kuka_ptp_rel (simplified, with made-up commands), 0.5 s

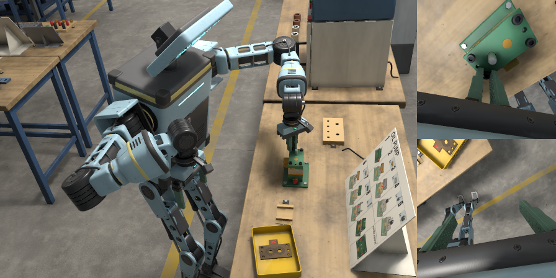R joints 119 74 -83 121 -73 108 -130, 340 -361 320, -1 0 -100, 0 -100 0, 110. L joints 104 43 -105 110 88 -77 33, 424 195 113, 0 0 -100, -55 -84 0, 12. Torso joints 503. Base. Camera 956 -1090 1196, -48 65 -59, 85 52 -11

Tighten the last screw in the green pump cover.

R: PTP_REL {A1 -0.01, A2 -0.03, A3 -0.01, A4 -0.08, A5 -0.03, A6 0.00, A7 -0.06}
L: PTP_REL {A1 1.23, A2 -0.30, A3 -1.59, A4 0.03, A5 0.44, A6 1.16, A7 -60.95}
L: GRIP(0.0)
